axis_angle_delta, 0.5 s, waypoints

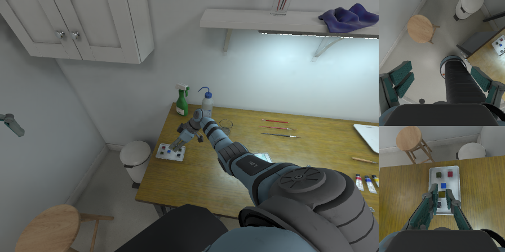R 523 -268 61, 29 48 -83, 69 -70 -16, 18. L 553 212 395, 0 0 -100, 0 -100 0, 120. Camera 86 -47 694, 57 -41 -71, -58 -81 0

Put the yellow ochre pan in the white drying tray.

right position: 0.4 0.3 -2.5; rotation: 0.69 0.30 -0.66 0.5; gripper: 0.7
left position: 0.0 0.1 0.0
